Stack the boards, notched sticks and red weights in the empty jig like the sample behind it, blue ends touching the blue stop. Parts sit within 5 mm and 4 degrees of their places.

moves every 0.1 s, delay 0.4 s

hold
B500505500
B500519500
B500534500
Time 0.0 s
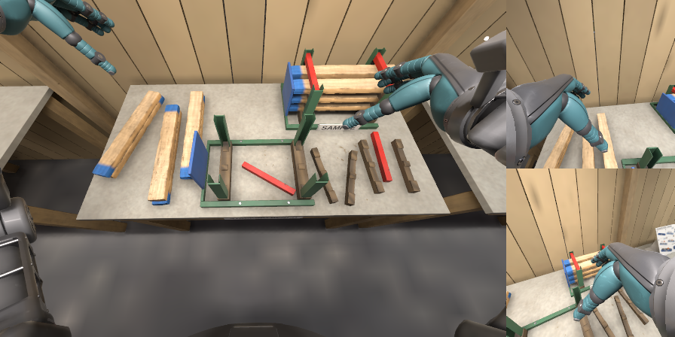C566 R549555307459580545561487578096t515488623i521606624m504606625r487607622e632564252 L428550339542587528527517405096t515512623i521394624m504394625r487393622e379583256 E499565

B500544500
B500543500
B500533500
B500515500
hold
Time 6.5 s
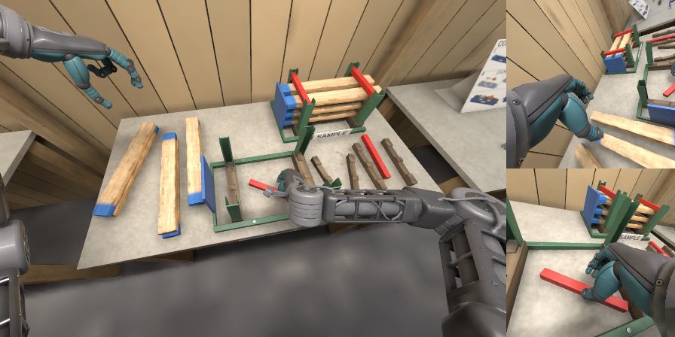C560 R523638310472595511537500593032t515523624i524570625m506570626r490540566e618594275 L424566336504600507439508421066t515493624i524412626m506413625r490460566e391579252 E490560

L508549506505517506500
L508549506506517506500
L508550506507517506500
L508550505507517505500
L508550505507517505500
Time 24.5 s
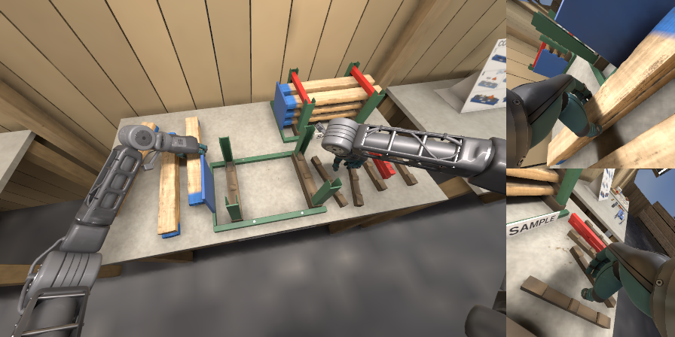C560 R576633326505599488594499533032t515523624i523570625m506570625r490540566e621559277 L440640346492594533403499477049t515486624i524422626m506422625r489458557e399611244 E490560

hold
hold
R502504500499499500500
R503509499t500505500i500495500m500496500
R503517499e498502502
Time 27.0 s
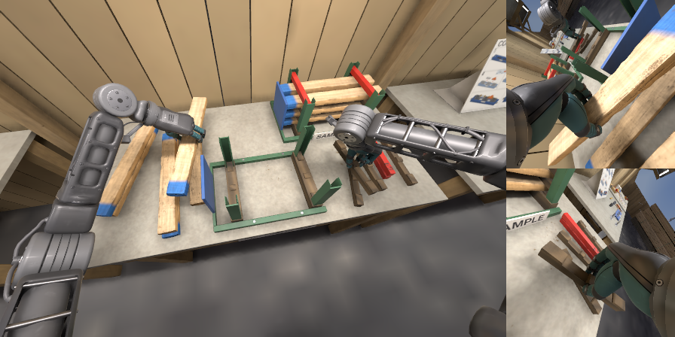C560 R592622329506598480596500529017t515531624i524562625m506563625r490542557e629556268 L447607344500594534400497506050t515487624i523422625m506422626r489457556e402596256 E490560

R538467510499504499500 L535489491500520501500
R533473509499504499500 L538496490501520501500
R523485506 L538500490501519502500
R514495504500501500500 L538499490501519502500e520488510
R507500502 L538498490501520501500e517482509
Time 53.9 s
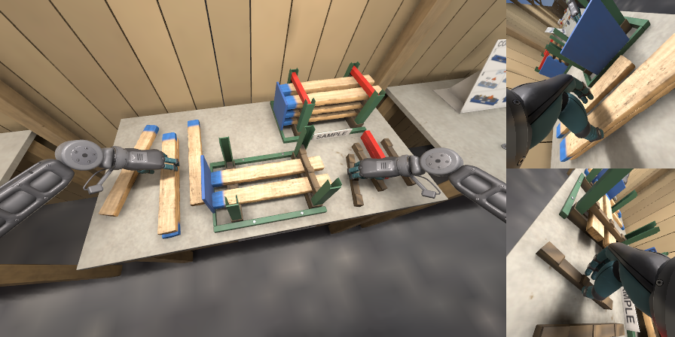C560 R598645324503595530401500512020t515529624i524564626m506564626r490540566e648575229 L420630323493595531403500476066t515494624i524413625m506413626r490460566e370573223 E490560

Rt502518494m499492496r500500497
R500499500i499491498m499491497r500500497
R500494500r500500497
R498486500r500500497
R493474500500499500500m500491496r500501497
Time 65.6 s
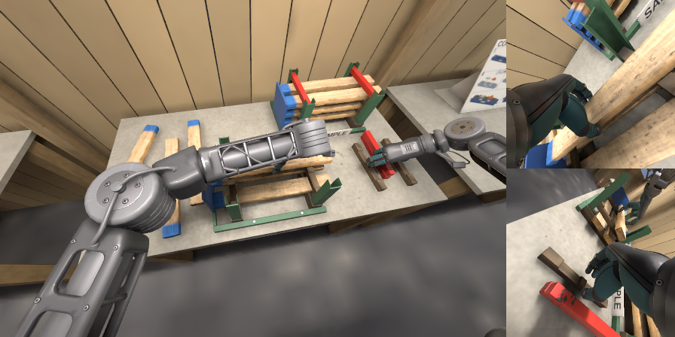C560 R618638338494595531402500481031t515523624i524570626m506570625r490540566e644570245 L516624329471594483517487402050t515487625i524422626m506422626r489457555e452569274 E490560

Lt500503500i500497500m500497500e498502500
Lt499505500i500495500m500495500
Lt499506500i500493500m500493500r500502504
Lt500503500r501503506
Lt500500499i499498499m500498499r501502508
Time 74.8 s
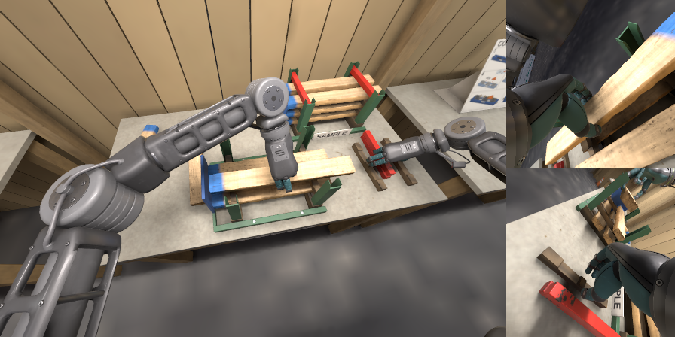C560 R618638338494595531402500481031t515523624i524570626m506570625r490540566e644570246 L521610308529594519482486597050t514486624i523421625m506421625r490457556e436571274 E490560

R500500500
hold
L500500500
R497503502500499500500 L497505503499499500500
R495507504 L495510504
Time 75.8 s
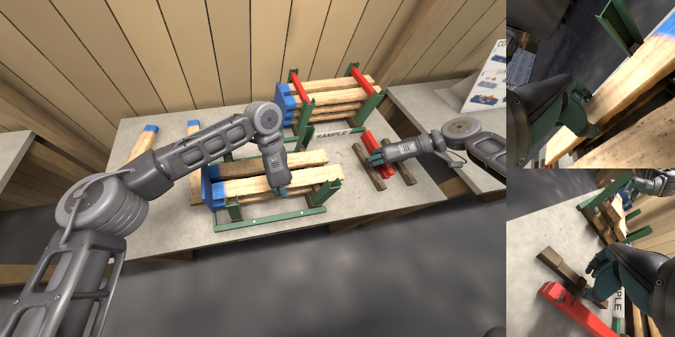C560 R617640339494595531402500480031t515523624i524570626m506570625r490540566e643570248 L519622309528594519481486597050t514486624i523421625m506421625r490457556e434578273 E490560

Rt499504500i499494500m500495500 L495504501489500497500t501486498i500508499m500507498
Rt500499500i499499499m500497500 L495503502491500499500t501495500i500502500m500502500
Rt501507498i499496498m500498498 Lt500501500i500499500m500499500
Rt502515495i499493497m499495497r500500497 Lt500503500i500496500m500497500
Rt502520494i499491498m499493497 L498501500t500504500i500495500m500495500
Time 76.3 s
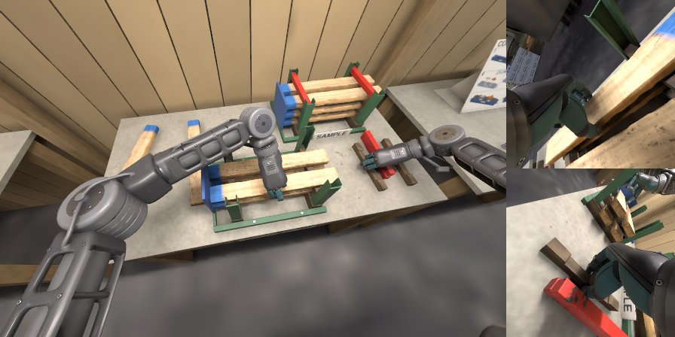C560 R617648340494595531402500480019t515528625i524562626m506563626r490540566e642571250 L517625308531595511480495598050t514486624i523422625m506421625r490457556e434581272 E490560

Ri499491497r500500497 Lt501505500i500494500m500494500r500502504
Ri498490497m500492497r500500497 Lt501503500m500496500r500501505
R500499500 L500499500r500501505
R499494500r500500497 L499494500r500501505
R498486500 L497488501t501501500i500499500m500499500r500501505e497490501
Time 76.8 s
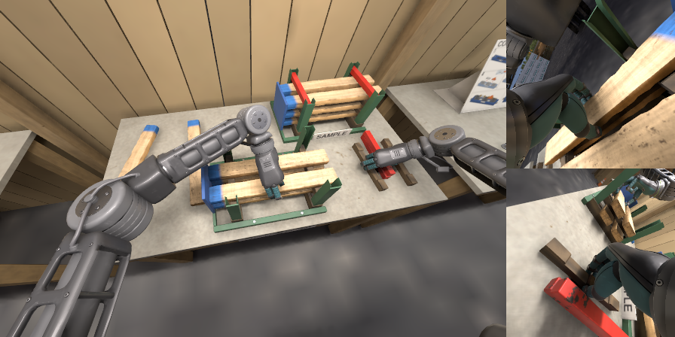C560 R617648340494595531402500480017t515530624i524561625m506562625r490540563e642571250 L516626308531595506480501598057t514490624i524418625m506418625r490457556e434582272 E490560

R494475499499500500500r500501497 L490479503500497500500
R489464498 L480473505500494500500m500499500
R479457496 L465474508500491499500
R471454494499500500500r500501499 L454477511500488499500
R467453492 L449479512500487500500e457490487
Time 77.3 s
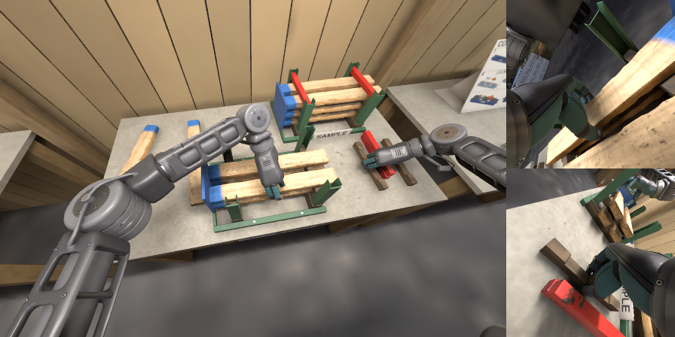C560 R616644339494595531402500480017t515530624i523561626m506562625r490540559e643570248 L515622308531595506480500598065t515493624i524413625m506414625r490459565e432579273 E490560

R467452493499500500500 L449480512500486500500
R467453493r500501499 L450480512500486500500
R466454493499500501500 L450480512500486500500
R464458492498500501500e497491505 L449480512500487500500e469490484
R462462492e497489507 L449480513500487500500e471489484
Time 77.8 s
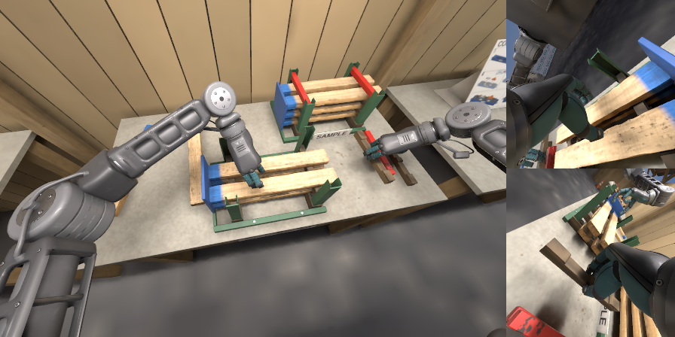C560 R603620336494595530402500480017t515530624i523561626m506562625r490542557e645568243 L494609313530595513461500592065t515493624i524413625m506413625r490459566e413574267 E490560

R460470491499500500500e496489508 L448482513500486500500e474491483
R459477491498501500500 L448486513500486500500e476494482
R458485490 L447491512500486500500
R458490491499500500500 L447497513500485500500
R460495491499500500500 L447505513500485500500
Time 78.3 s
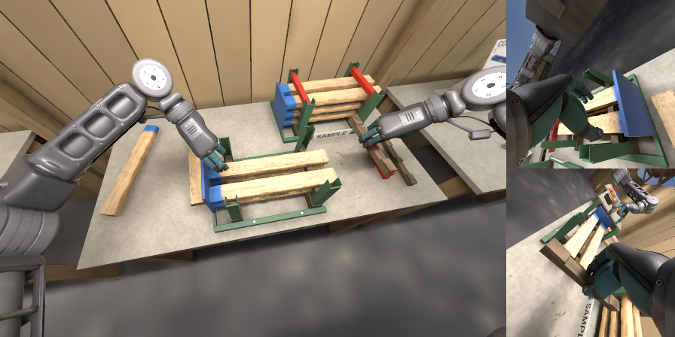C560 R585599332495596528402500480017t515530624i523561626m506562625r490543556e644564246 L467599319526594520439500580065t515493624i524413625m506413625r490459566e397570257 E490560

R461498492 L448512513500486500500e484502484
R463502492499500500500 L449519512500486500500
R465502492 L451524512501487500500
R473502494499500501500 L453527511501487500500
R483501496499500501500 L454528512500487501500
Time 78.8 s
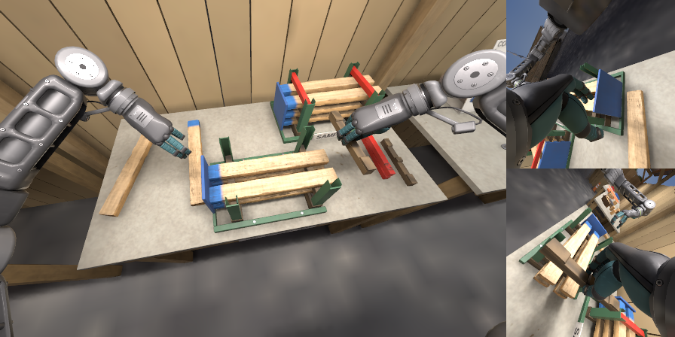C560 R563593326496597525402501482017t515530624i523561626m506562625r490543556e640560252 L439597325521594526421501561065t515493624i524413625m506413625r490459566e387570249 E490560

R492500498 L453529511500487501500e495506495
L454528512501487500500e496504495
Rt501517495i499491497 L453528511501487500500
L453528511500487500500
L454527512500487501500
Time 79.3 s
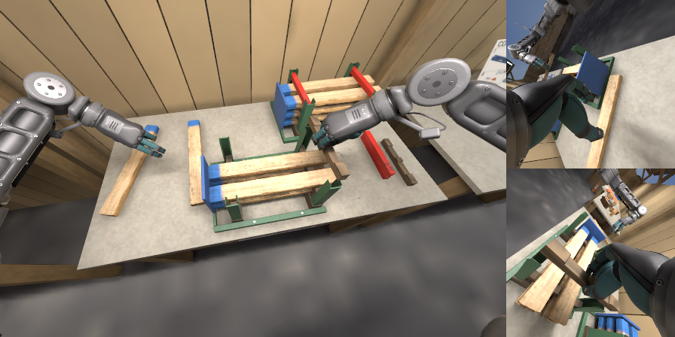C560 R549594323496597524402500482017t515530624i523561626m506562625r490543556e638558257 L413610331514594530408501540065t515493624i524413625m506413625r490459566e382575243 E490560

L455528512500488501500
L462528509501490501500
L471527507501492500500
L483522504500495501500
L493515503500498501500
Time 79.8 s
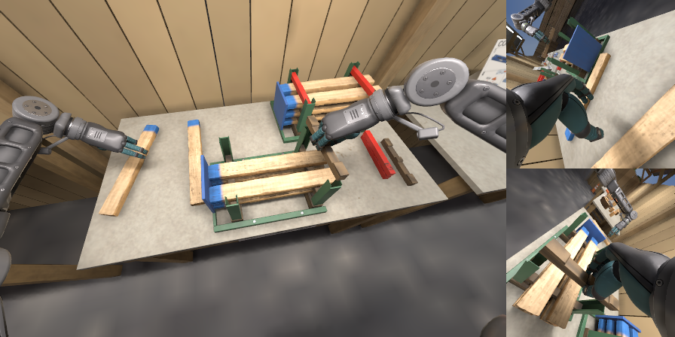C560 R549594323495597524402500482017t515530624i524561625m506562625r490543556e637558257 L388625337506594533402500517065t515493624i524413625m506413625r490459566e385578246 E490560

L498508501
L499503500
hold
hold
R502505499499501500500
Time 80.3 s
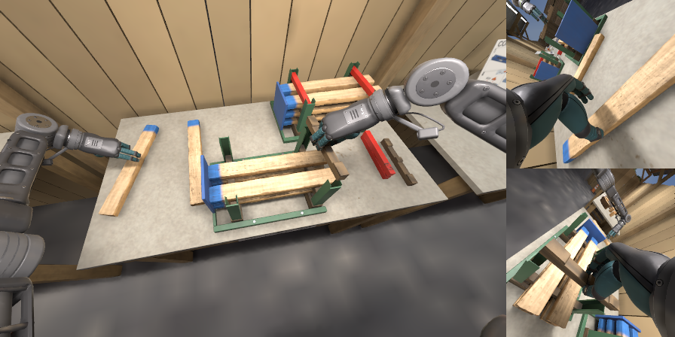C560 R549594323495597524402500482017t515530624i524561625m506562625r490543556e637558257 L377636340503594534400500508065t515493624i524413625m506413625r490459566e390581251 E490560

R503510497
R502515497499501501500
R501516500
R500514503
R499511504
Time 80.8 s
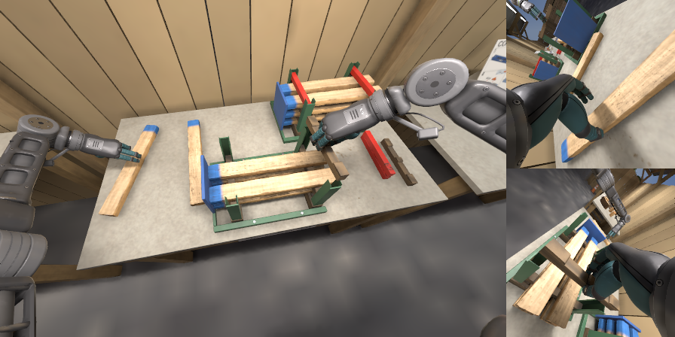C560 R550595322496597523402500482017t515530624i524561625m506562625r490543556e638559256 L377636340503594534400500508065t515493624i524413625m506413625r490459566e390581251 E490560

R499510503501500500500
R500513500502500500500e501500498
R501520499505500500500
R501526499507500501500
R501528499505500501500
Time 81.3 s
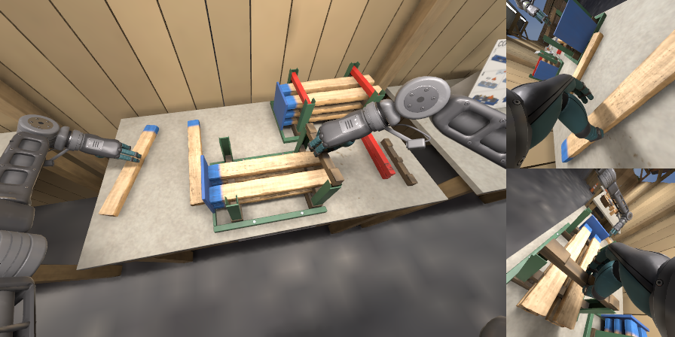C560 R550602323495597523402499483017t515530624i524561625m506562625r490543556e638561256 L377636340502594534400500508065t515493624i524413625m506413625r490459566e390581251 E490560

R500525500
R500521500
R500516500t501513496i499494498m499494497
R500511500t500505499i500498499m500498499
R500507500t500499500i500501500m500501500
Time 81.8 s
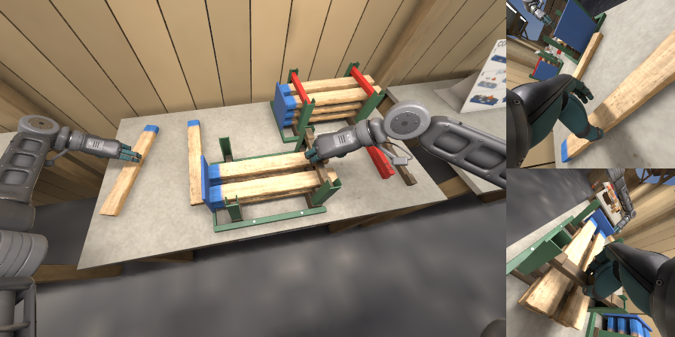C560 R550614323494595530402499483017t515530624i524561625m506562625r490543556e640564253 L377637340503594534400500508065t515493624i524413625m506413625r490459566e390582251 E490560

R500503500t500497500i500503500m500503500
Rt500495500i500505500m500505500
Rt500494500i500508500m500507500r500498504
Rt500498500i500505500m500505500r500497506
R500499500m500502500r500498507
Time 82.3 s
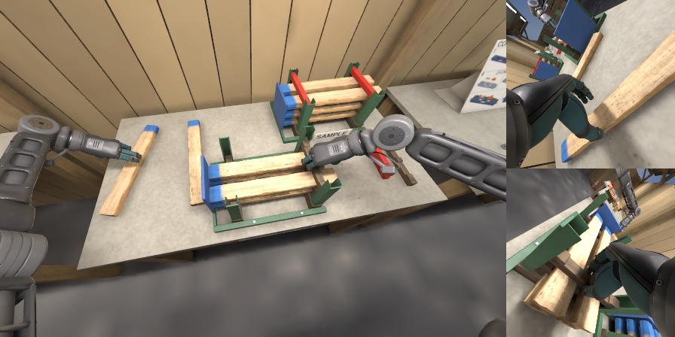C560 R550621323493595530402499483020t515528624i524563625m506563625r490543556e640565253 L377637340503594534400500508065t515493624i524413625m506413625r490459566e390582251 E490560

R501495500r500500506
R503489501
R512482503
R523478505500501500500r500500501
R538483507
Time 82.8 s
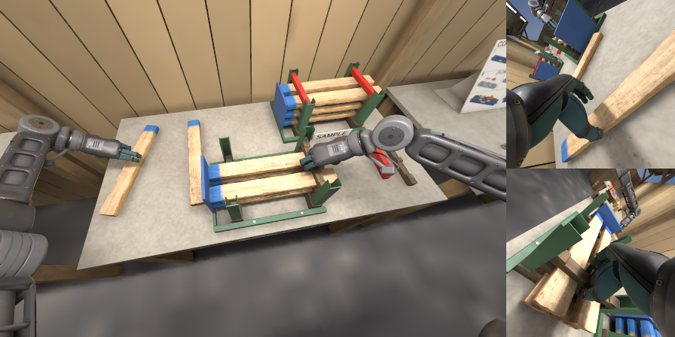C560 R550620323494595530402499483031t515524624i524570625m506570625r490540563e640565253 L377637340503594534400500508065t515493624i524413625m506413625r490459566e390582251 E490560

R549490510
R554495511501501500500
R555495511
R555497511
R554499511500501499500
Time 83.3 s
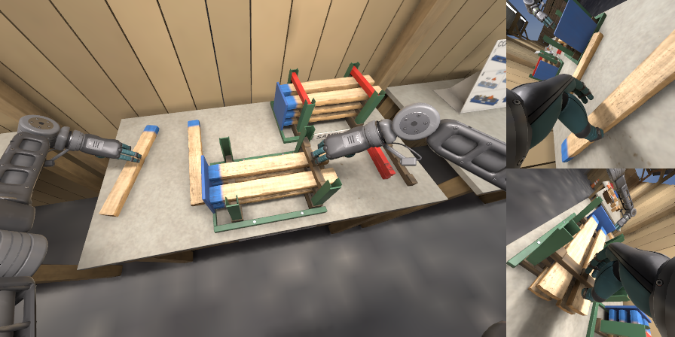C560 R562612325494595530401499483031t515524624i524570625m506570625r490540566e643566246 L377637340503594534400500508065t515493624i524413625m506413625r490459566e390582251 E490560

R554503511
R554506511
R554511510
R553514510501501499500
R551518510
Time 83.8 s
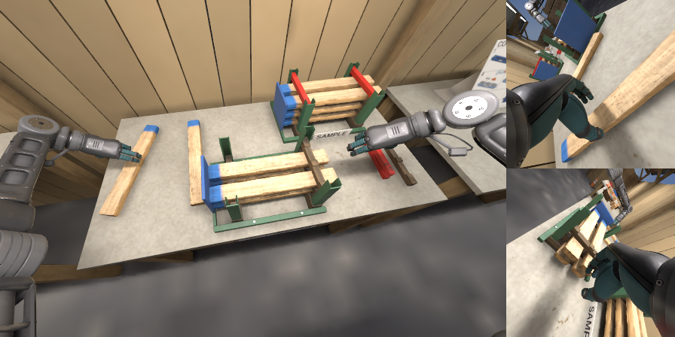C560 R590610332494595531401499485031t515524624i524570625m506570625r490540566e646568240 L377637340503594534400500508065t515493624i524413625m506413625r490459566e390582251 E490560

R550521510
R549524511500501499500
R549525510e494497518 Le500501500
R548525510501501499500e490496522
R548522510
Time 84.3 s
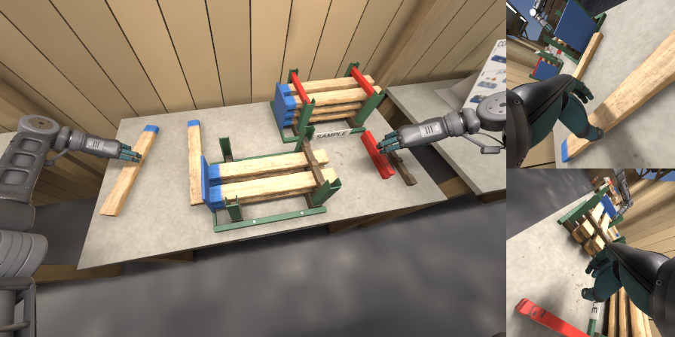C560 R618617338495595532401499486031t515524624i524570625m506570625r490540566e645569242 L377637340503594534400500508065t515493624i524413625m506413625r490459566e390582251 E490560

R541525508
R531525506
R518521504500501499500
R508515502
R503508501
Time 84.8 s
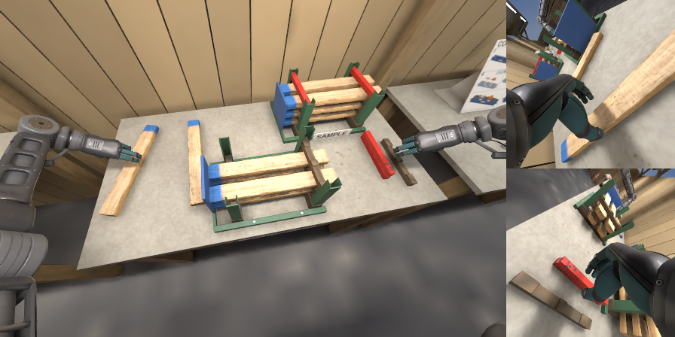C560 R643630343495594533401499487031t515524624i524570625m506570625r490540566e640569254 L377637340503594534400500508065t515493624i524413625m506413625r490459566e390582251 E490560

hold
R500500500
hold
hold
R498503502
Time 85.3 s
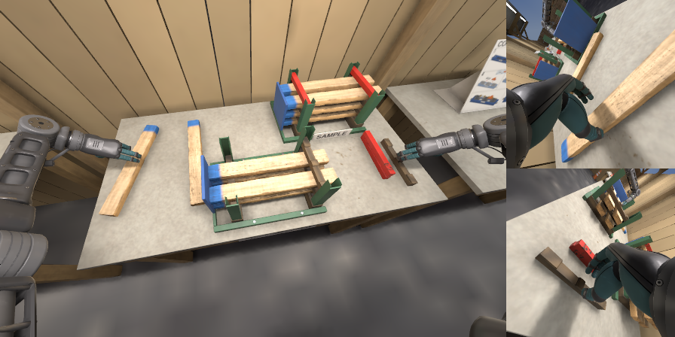C560 R650638345496594533401500487031t515524624i524570625m506570625r490540566e636572260 L377637340502594534400500508065t515493624i524413625m506413625r490459566e390582251 E490560

R497508504t500505500i500495500m500496500
R497516504e495512509
R499522502499499500500t500504500i500495500m500495500e492518509
R500521500t500504500i500495500m500495500e493516507
R500514500500500500500t500504500i500495500m500495500e496509504 Le499498499
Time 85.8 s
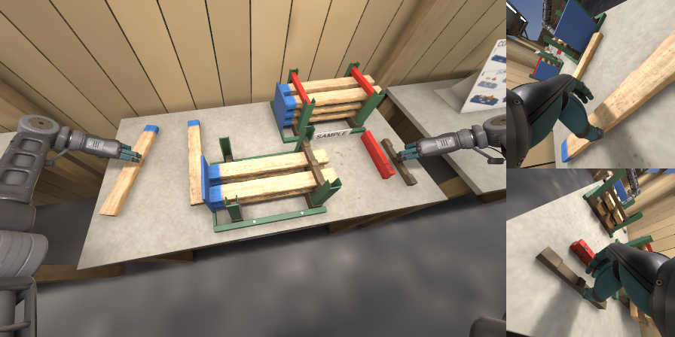C560 R649639346496594533401500487030t515524624i524570625m506570625r490540566e635572261 L377637340503594534400500508065t515493624i524413625m506413625r490459566e390582251 E490560

Rt500499500i500499500m500495500
R500502500t501506498i499497499m500498499
Rt502514496i498494498m500496498r500500497
Rt502520494i498492497m499494497
Rr500500497
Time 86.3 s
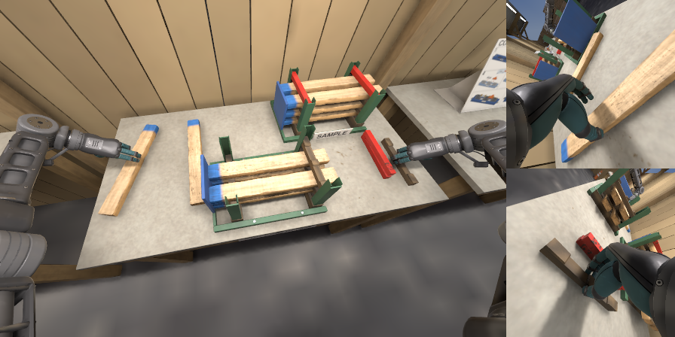C560 R649647346495595532401500487019t515529625i524563626m506563626r490540566e633578264 L377636340502594534400500508065t515493624i524413625m506413625r490459566e390581251 E490560

R499495500i499491497m500492496r500500497
R497488500
R491477498m500492497r500500497
R482469496
R468467494r500501497
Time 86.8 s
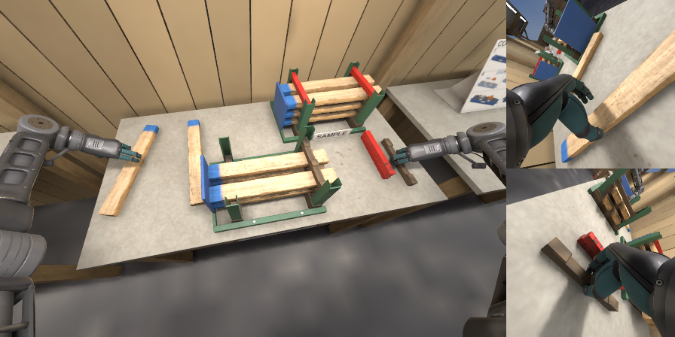C560 R649647346496595532401500487017t515530624i523562625m506562625r490540562e633578264 L377636340503594534400500508065t515493624i524413625m506413625r490459566e390581251 E490560

R457470492499499501500
R451472491
R450471491r500501498
R450471491
R450472491499499500500
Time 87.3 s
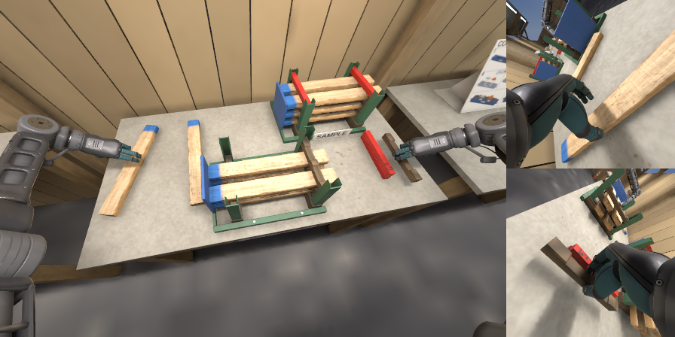C560 R639634344496595532401500487017t515530624i524562625m507562625r490541558e641571251 L377636340503594534400500508065t515493624i524413625m506413625r490459566e390581251 E490560

R450472491
R450471491
R451471491499500501500
R451472491
R451472491499499501500
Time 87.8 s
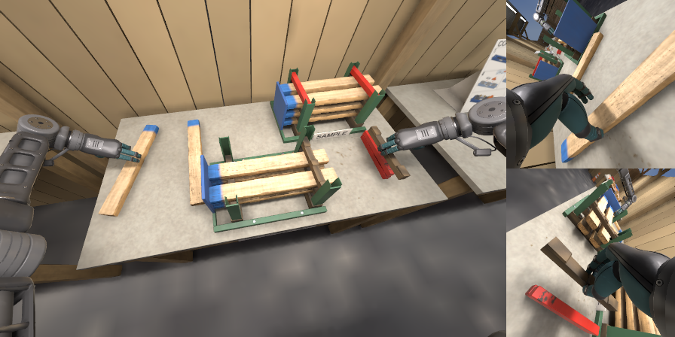C560 R613619339496595531401501486017t515530624i524562625m507562625r490542556e645569242 L377636340503594534400500508065t515493624i524413625m506413625r490459566e390581251 E490560

R451472491
R451473491
R452476491499499500500
R452481491
R453485491e492492516
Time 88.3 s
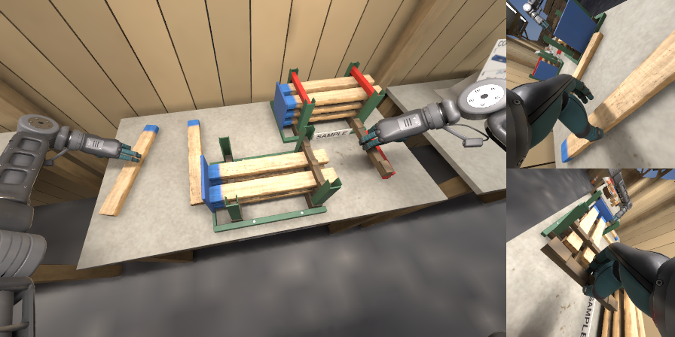C560 R587604333496595530401500485017t515530624i524562625m507562625r490542556e644568244 L377636340503594534400500508065t515493624i524413625m506413625r490459566e390581251 E490560

R455488491
R457491492
R458495492499499501500
R459497492
R461498493
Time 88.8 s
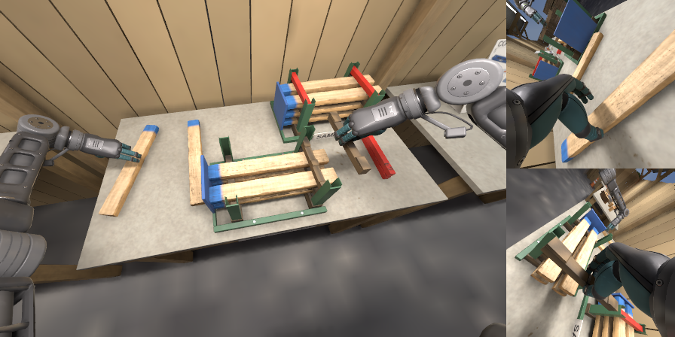C560 R562594328496596529401501484017t515530624i524562625m507562625r490542556e640564253 L377636340502594534400500508065t515493624i524413625m506413625r490459566e390581251 E490560

R462499493e486492519
R463500493
R463501493500499500500
R463501493499499500500
R462501493
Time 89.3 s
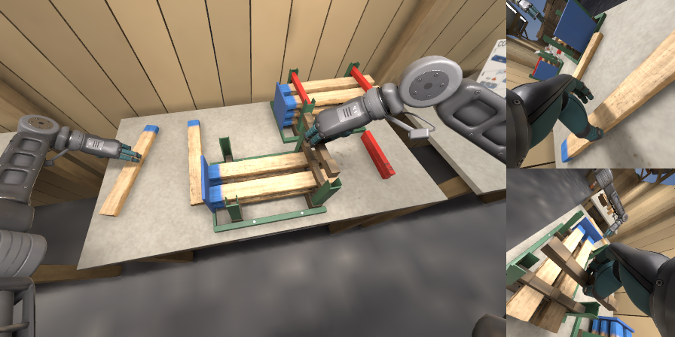C560 R541592323495596528401500484017t515530624i524562625m507562625r490542556e634562263 L377637340502594534400500508065t515493624i524413625m506413625r490459566e390581251 E490560

R463501493
R463501493e479491519
R463500493
R463500493499499500500
R463500493
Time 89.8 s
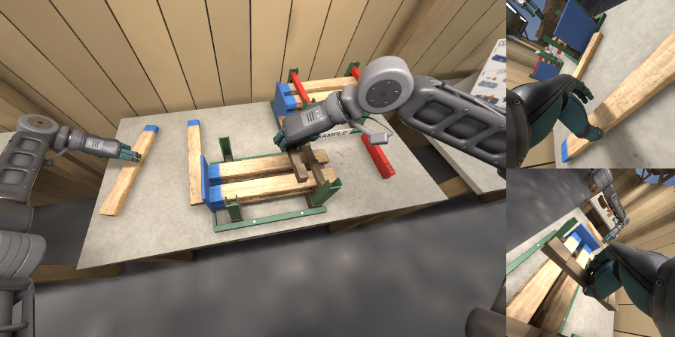C560 R521592319495596527401500483017t515530624i524562625m507562625r490542556e624559273 L377636340502594534400500508065t515493624i524413625m506413625r490459566e390581251 E490560

R463500493
R463500492e472491516
R463501493m499491496r500501500e471491515
R463501493e470492514
R465501493e472494512
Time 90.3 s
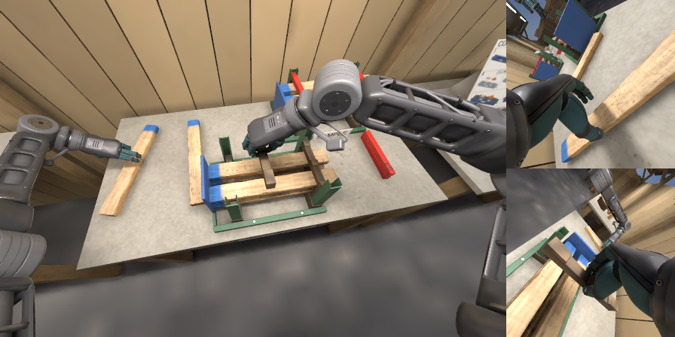C560 R502593315496596526402500482017t515530624i524562625m507562625r490542556e611555283 L377636340502594534400500508065t515493624i524413625m506413625r490459566e390581251 E490560

R473500494e476495509
R483500496499499500500e486497505
R492500499
hold
hold
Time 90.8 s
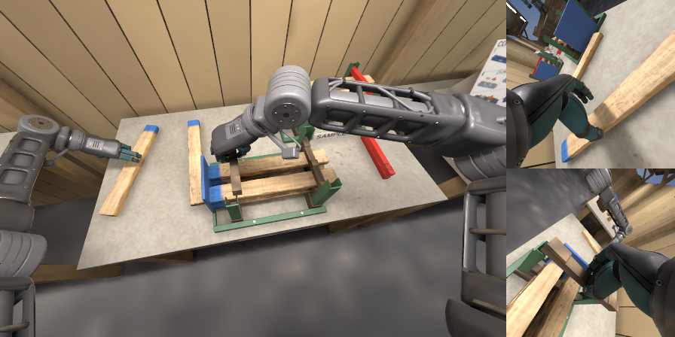C560 R483594311496596526402500482017t515530624i524562625m506562625r490543556e596551290 L377637340502594534400500508065t515493624i524413625m506413625r490459566e390581251 E490560

hold
R504505496 L500504498500499500500
R506510493500500499500 L501509497501498499500t500494500i500505500m500505500
R505516494 L501518496
R502517498 L500523498t500495500i500505500m500505500
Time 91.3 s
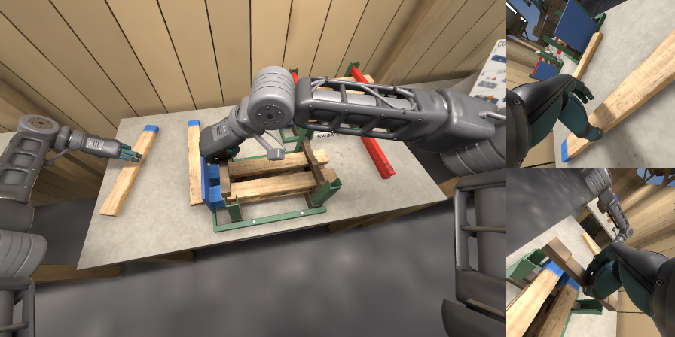C560 R480594310495597525402500481017t515530624i524562625m506562625r490543556e594551290 L377637340503594534400500508065t515493624i524413625m506413625r490459566e390581251 E490560

R500514503 L500520500t500496500i500505500m500505500
R500510505 L501513501t500501500i500505500m500505500
R500511503 L501507500i500505500m500505500
R500514500502500500500 Lt500496500i500501500m500501500
R500520499505500501500 Lt501487499i500503499m500502499r500500498
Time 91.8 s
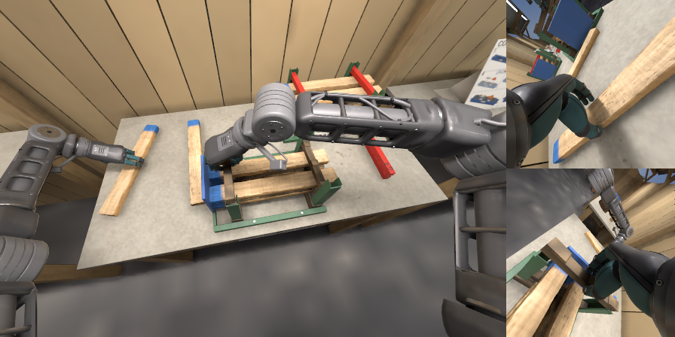C560 R482601309496597525402501481017t515530624i523562625m506562625r490543556e596554290 L377645339503594535400501506054t515488624i524419625m506419625r490459566e389585249 E490560

R500526499507500501500e503506500 L499500500t501480498i499506499m500505498r500500497
R500528499505500501500e503505500 Lt501480497i499508499m500508498r500500497
R500526500 Lt501481497i499510499m500510498r500500497
R500521500 Li499511499r500500497
R500516500t501514496i500494498m500494498 Lr500500497
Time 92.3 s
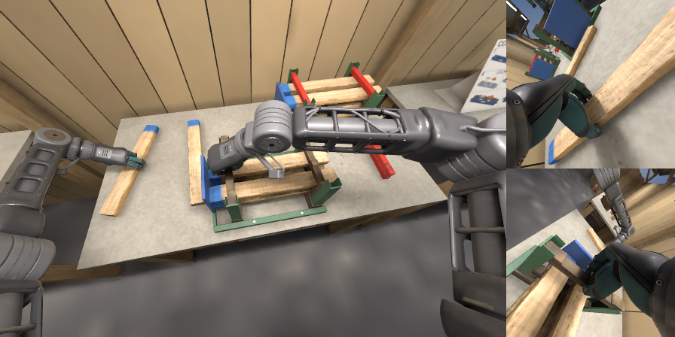C560 R482610309495595531402501481017t515530624i523562625m506562624r490543556e597557291 L377647339503594535400501506051t515487624i524421625m506421625r490459564e390586249 E490560

R500510500t500505499i500498499m500498499 Lr500500497
R500507501t500499500i500501500m500501500
Rt500497500i499503500m500503500 Lr500499498
R500502500t500495500i500505500m500505500
Rt500495500i500506500m500506500r500498504
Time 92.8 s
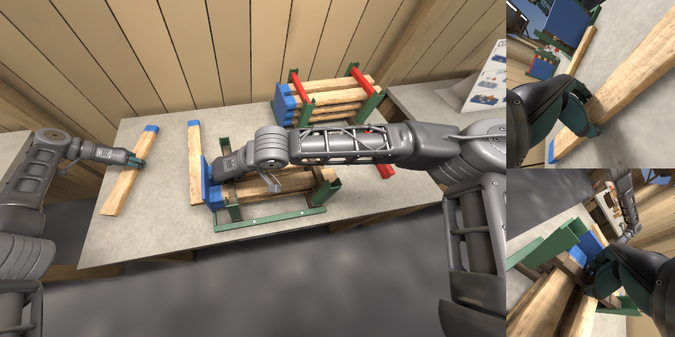C560 R482620309495594532402501481018t515530624i524562625m506563625r490543556e597560291 L377647339503594535400501506050t515486624i523422625m507422625r490459559e390586249 E490560

Rt500497500m500504500r500499505 Lr500499499
R501499500r500499505 L500499500
R501494500r500499505 L501495500
R503488501r500499505 L502488500500499500500
R511480503r500499504 L508476499500496500500
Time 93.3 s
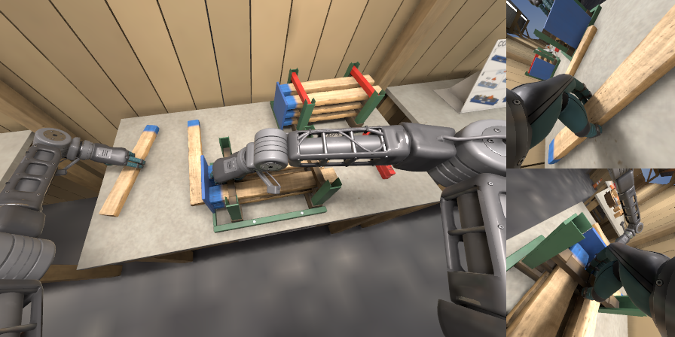C560 R482621309495594532402501481030t515524624i524569625m506569625r490542559e596561291 L377647339503594535400501506050t515487624i523422625m507422625r490458557e390586249 E490560

R522475506 L515467497500494501500
R533480509e529494485 L526465494500491501500e470485466
R541487511e535498481 L535468493500488501500
R547491513500501500500e538502477 L541469491500486500500
R551493514e538505474 L544467490500485500500
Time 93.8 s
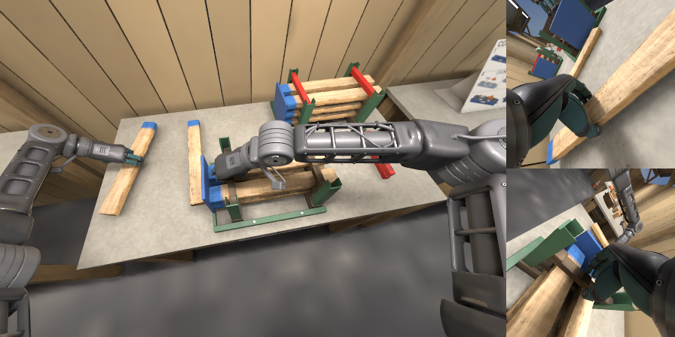C560 R487613311494594532402501481031t515524624i524570625m506570625r490540566e602559289 L381638338500594535400500501050t515487624i523422626m507422625r490457556e383584242 E490560

R554496515 L546466489500484501500
R555498516 L547465490500484501500
R555500516500501499500 L547465490500484500500
R555500515 L547465491499484500500
R555500515500501500500e524504470 L547465491499484500500
